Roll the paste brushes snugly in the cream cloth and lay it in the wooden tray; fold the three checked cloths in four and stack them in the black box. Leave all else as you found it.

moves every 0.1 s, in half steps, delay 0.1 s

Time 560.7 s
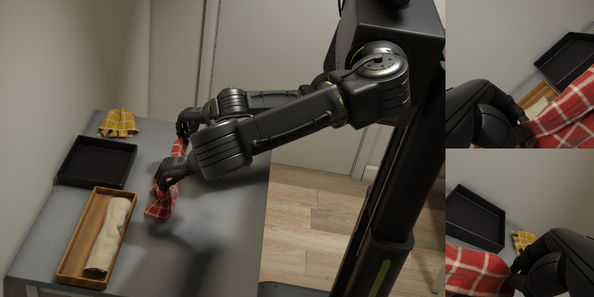C538 R499740563482598506414481547000t514538603i518548606m504545604r490541602l477543592e597701578 L493740513482598506597518487000t513461602i517451605m503454604r489457602l477454592e518654448

R563556492503490508500 L563554490501500508500e548576485
R565554490503488506500 L565554490501500508500e554576483
R565552492503488506500 L565552490501500508500e562576482
R565550492501488506500 L565550492501500508500e568574481
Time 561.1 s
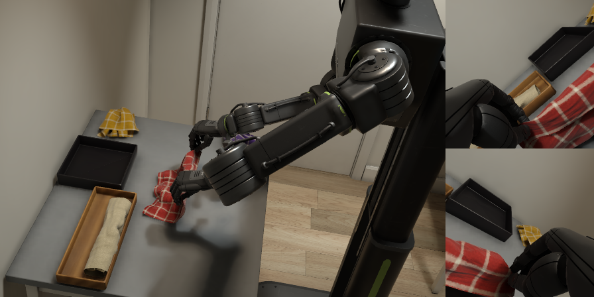C538 R508748562478597507413477543000t514538603i518548606m504545604r490541602l477543592e605701584 L501748512479597506597522487000t513461602i517451605m503454604r489457602l477454592e525666446

R565550492501486506500 L565548490501500508500e570568483
R563546490503486506500 L563546490501500508500e568562487
R561544492503486506500 L559544490501500510500e565556490
R557540494503488506500 L557540492501500508500e563550492
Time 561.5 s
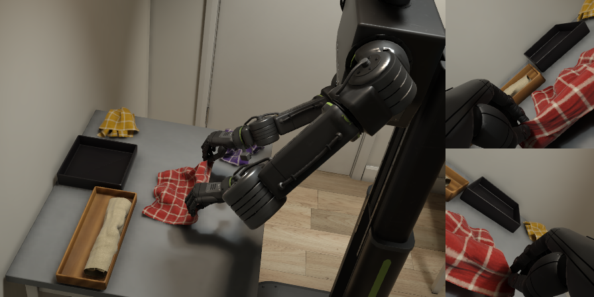C538 R519757561474596507410473536000t514538603i518548606m504545604r490541602l477543592e613699586 L512757511474596507596527487000t513461602i517451605m503454604r489457602l477454592e536677443

R551536493501488506500 L551536493501500508500e561546492
R549534493501490506500 L549532495501500506500e561540492
R547532495501490506500 L545532494501500506500e559536494
R545528494501490506500 L545528494e559532494
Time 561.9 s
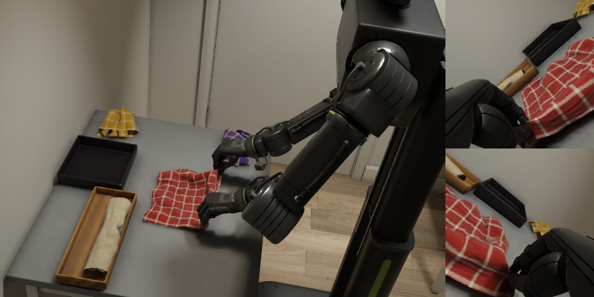C538 R526763560470595506409470530000t514538603i518548606m504545604r490541602l477543592e619698587 L520763510470595507594531488000t513461602i517451605m503454604r489457602l477454592e545685442

R541526496502490504500 L541526494502500504500e559530494
R539524496502490504500 L539524494501500506500e555526495
R537522496502492504500 L537522494e549522497
R531516495500492504500 L530516497e538518500
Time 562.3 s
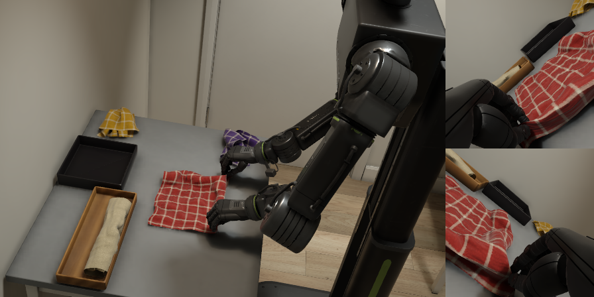C538 R533767559467594505409467524000t514538603i518548606m504545604r490541602l477543592e622696588 L526767509468594508594533488000t513461602i517451605m503454604r489457602l477454592e555690441

R520510498 L520510498e524510500
L510504499500500502500e512506501
hold
hold
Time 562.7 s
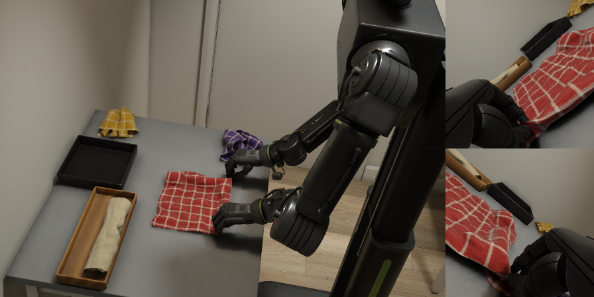C538 R536769559466594504409466522000t514538603i518548606m504545604r490541602l477543592e624696589 L529768509466594508593534488000t513461602i517451605m503454604r489457602l477454592e559692441

hold
hold
hold
L502500500
R500500502
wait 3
R500492502499500488500 L500492500497500488500e501496488
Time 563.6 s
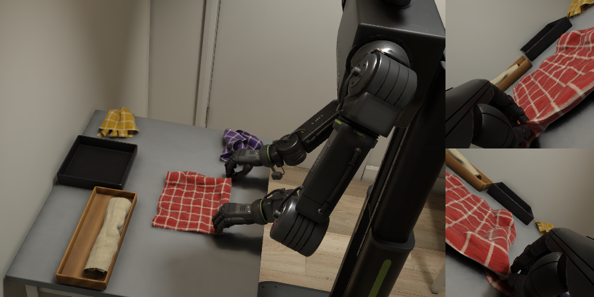C538 R535769559466594504409466522000t514538603i518548606m504545604r490541602l477543592e624696589 L529769509466594508593534488000t513461602i517451605m503454604r489457602l477454592e559692441

R500482502496498476500 L498484500496500476500e500490478
R498478502493496465500 L498478500496500463500e493484471
R498476500490494461500 L498478502496500459500e482482474
R498482500490494459500 L498482502496500457500e474480481
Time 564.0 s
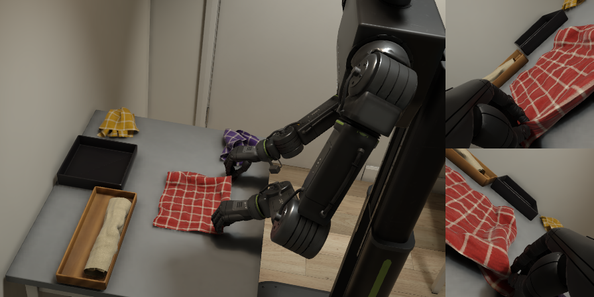C538 R535767559478597502405478522000t514538603i518548606m504545604r490541602l477543592e623695591 L529767508479598506597522488000t513461602i517451605m503454604r489457602l477454592e559691438

R498486500490494459500 L498486502496500459500e469480489
R498490500490494459500 L496490502494500459500
R498494500492494459500 L496494502494500461500
R498498500492494461500l500499500 L496496502496500461500
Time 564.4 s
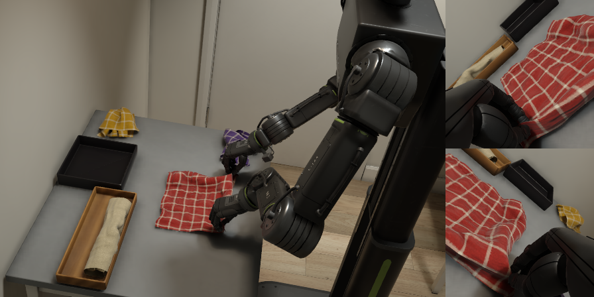C538 R536765559500600497402500520000t514538603i518548606m504545604r490541602l477543592e617695598 L529765509501600503599499488000t513461602i517451605m503454604r489457602l477454592e555688436

R498498500494494461500 L496498500496500461500
R498498500494494461500 L498498500496500461500
R496498500494494461500 L498498500496500461500
R496500500492492461500 L498500502496500461500
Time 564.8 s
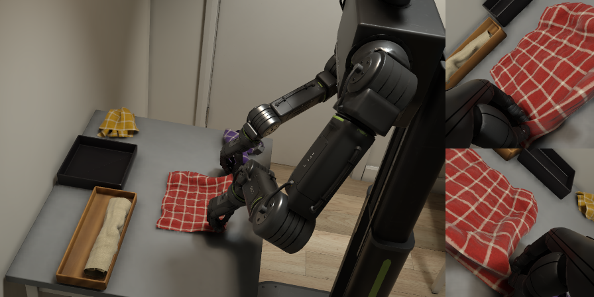C538 R536765559521598494404522516000t514539603i518548606m504545604r490541602l477542592e609695601 L529765508522598501597478488000t513461602i517451605m503454604r489457602l477454592e550685436

R496500500493492465500 L496500502495500465500
R498504498 L498504502
R498508500499498492500 L498506502499500492500
R498514500500500504500 L498514500500500504500
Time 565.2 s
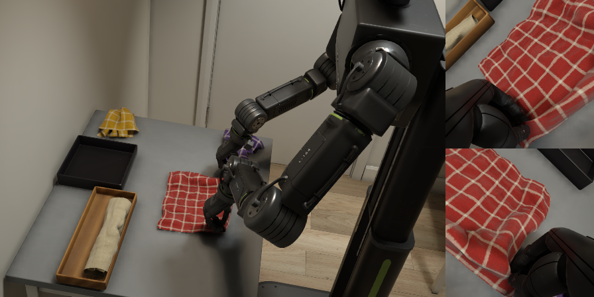C538 R535765559537592492408538512000t514539602i518548606m504545604r490541602l477542592e602695601 L529765509538593499592462489000t513461602i517450605m503454604r489457602l477454592e546684438

R496518500501500510500 L496518500501502510500
R496522502501500512500 L496522500503502512500e503506506
R494520501503500514500 L494522501503500514500
R494518501502500518500 L494518501502500518500
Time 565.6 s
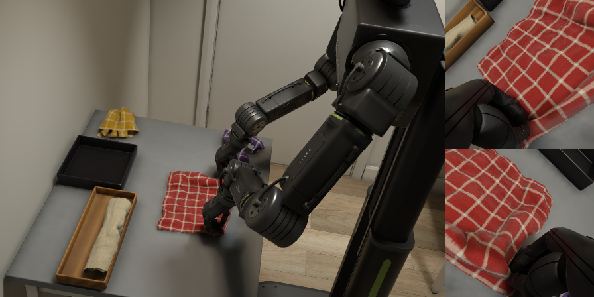C538 R534768559533594492407534512000t514539602i518548606m504545604r490541602l477542592e602696600 L528768509534594499593466488000t513461602i517450605m503454604r489457602l477454592e547684439

R496514500504500524500 L496514502504500522500
R498510500503500528500 L498508500503500528500
R500506500503500528500 L500506500505500531500
R500504500503500530500 L500504500505500531500
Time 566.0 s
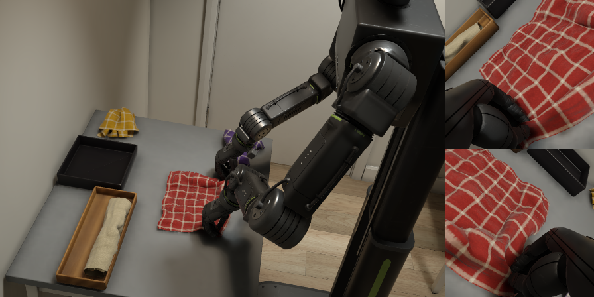C538 R533770560521598494403522513000t514539602i518548606m504545604r490541602l477542592e605696599 L527770509522598500597478487000t513461602i517450605m503454604r489457602l477454592e549686440

R500504500503500528500 L500504500503500528500
R500502498504500520500 L500502500502500520500
hold
hold
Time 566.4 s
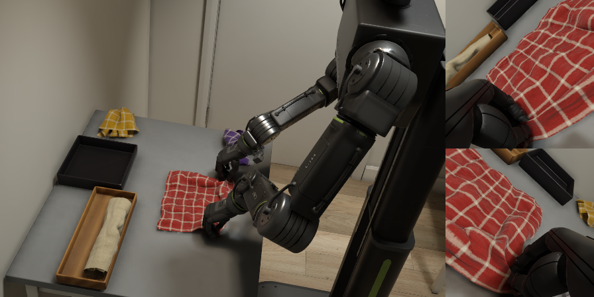C538 R532771560509600495401509513000t514539603i518548606m504545604r490541602l477542592e610696598 L526771509509600502599491487000t513461602i517451605m503454604r489457602l477454592e553688439

R502500500500500502500
hold
hold
R504502502499500506500 L502502498501500506500
R504504502501500512500 L504504498503500510500
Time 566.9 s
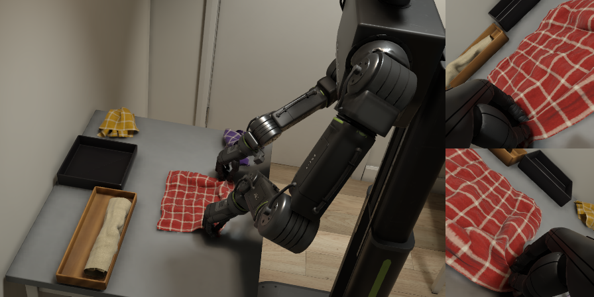C538 R532771560506600496401507513000t514539603i518548606m504545604r490541602l477542592e611696597 L526771509507600502599493487000t513461602i517451605m503454604r489457602l477454592e554688439

R506506503500500516500 L506506499505500515500
R508504501498500516500e520498496 L508504499507500515500m501503499
R510504501499500512500t501509496i499490496m500498499r500501500l500502500e516498500 L508504499505500513500t501493497i500509497m501502499r500499500l500499500
R510502501t499499500i499496498m499501500r499505500l500505500 L508502497t500503501i500503499m500498501r500495500l500495500
